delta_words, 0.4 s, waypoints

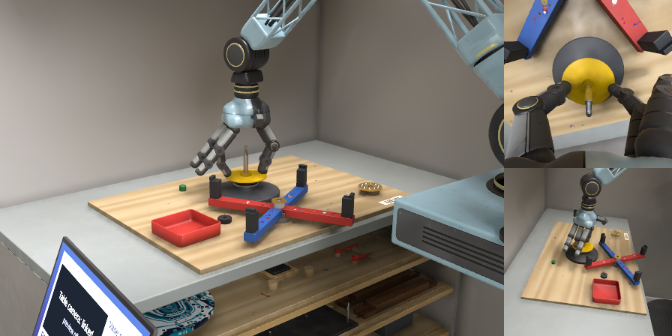R -13 475 1557, 0 100 0, -96 0 -28, 67, tips 0 -43 176, 30 121 161, 0 48 179, -30 122 160. Camera 559, 0 29 96, 100 0 0

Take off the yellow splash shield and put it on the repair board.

R up 9 tipaway 0 close 15t500517496i500492506m500473494r500490508
